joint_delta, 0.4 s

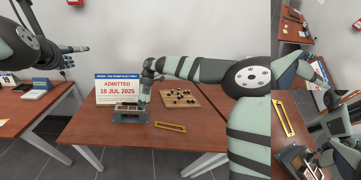R joints 144 10 31 82 -2 -87 -151, 457 -72 126, 19 24 -95, -98 14 -16, 4, tips 13 28 104, 13 52 105, 5 37 53, -9 36 47. L joints 170 31 69 109 81 -6 93, 478 161 380, 86 -46 -21, -34 -84 43, 81, tips 13 10 103, 18 -89 104, 3 -89 105, -11 -90 102. Torso joints 528. Base. Camera 140 -8 474, 79 -8 -61, -10 -100 0

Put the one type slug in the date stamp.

R499501498513497511500496t501512496i501490497m500500500r500500500 B500500500
